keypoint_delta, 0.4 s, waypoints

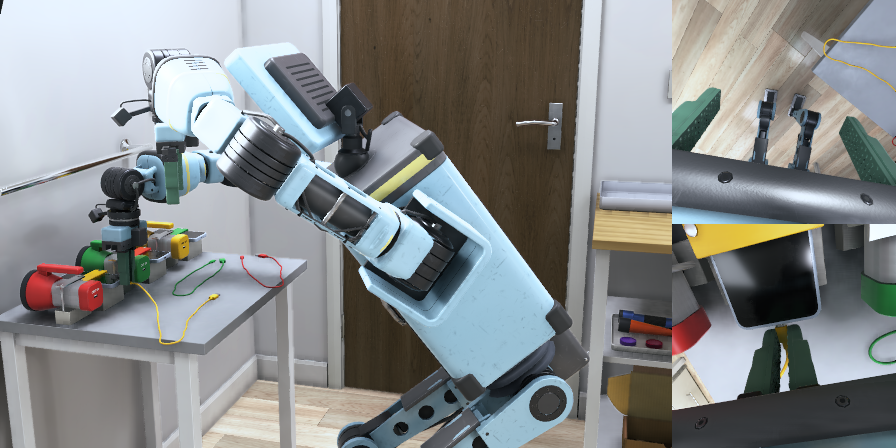R -462 557 1765, -1 100 -6, 30 6 95, 9. L -285 299 1456, 0 100 0, -12 0 99, 110. Base. Camera 621, 0 24 97, 100 1 0

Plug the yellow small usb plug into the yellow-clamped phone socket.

R491500503498501510493499493 L499500500500501500500501500 B500500500
